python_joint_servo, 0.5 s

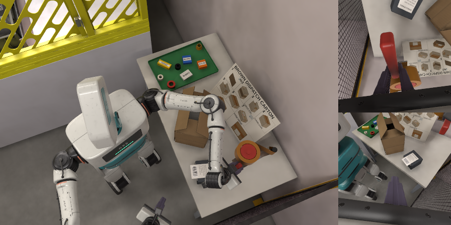R joints 94 27 -73 81 -55 91 -44, 432 -9 352, -32 53 -79, 94 30 -18, 0. L joints 123 30 -119 83 87 -108 -55, 532 354 352, 6 64 -76, -100 9 0, 22. Torso joints 386. Base. Camera 556 -52 1664, -31 23 -92, 63 78 -1
right.servo_j([1.646, 0.470, -1.278, 1.413, -0.953, 1.596, -0.759])
right.gripper.move(0.000)
left.servo_j([2.147, 0.527, -2.081, 1.446, 1.524, -1.890, -0.962])
left.gripper.move(0.022)
torso.move(0.386)
base.move(0.000, 0.000, 0.000)

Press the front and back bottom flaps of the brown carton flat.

right.servo_j([1.646, 0.469, -1.278, 1.415, -0.954, 1.594, -0.757])
left.servo_j([2.149, 0.528, -2.083, 1.451, 1.519, -1.894, -0.960])
left.gripper.move(0.012)
base.move(-0.005, 0.000, 0.173)
